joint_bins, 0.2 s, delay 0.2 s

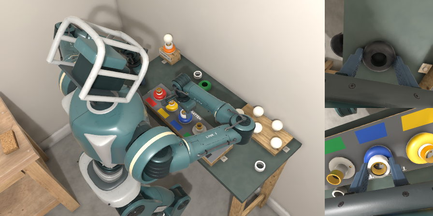R joints 76 17 -92 110 -105 89 96, 347 0 72, 1 -1 -100, 5 100 -1, 40. L joints 85 78 -113 118 -105 65 -136, 343 355 14, 1 0 -100, 0 -100 0, 62. Torso joints 391. Base. Camera -130 -609 1195, 30 50 -81, 76 -63 -11

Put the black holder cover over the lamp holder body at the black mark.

127 128 129 128 127 129 143 116 128 128 128 128 128 128 128 126 128 128 128 128
